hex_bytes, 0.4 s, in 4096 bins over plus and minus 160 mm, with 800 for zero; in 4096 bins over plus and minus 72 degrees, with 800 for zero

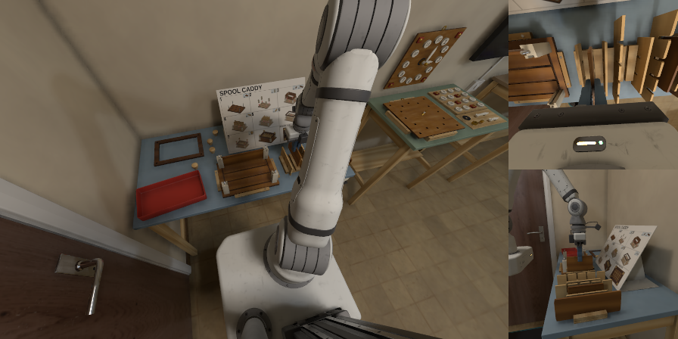R 181 619 535, 0 100 0, 97 0 26, 4. Base. Camera 738, 0 83 56, 100 0 0

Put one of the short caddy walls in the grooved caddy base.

7F75BA625800800800FFF800800800
